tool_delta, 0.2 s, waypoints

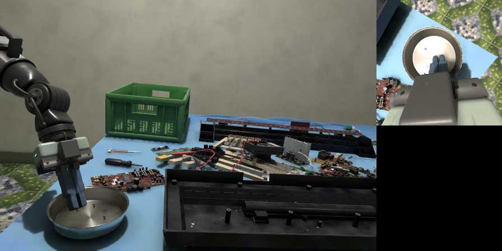R -193 298 474, 41 81 -42, -71 0 -71, 5. Camera 342, 2 26 97, 100 -8 0

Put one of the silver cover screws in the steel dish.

R495500506500500500515
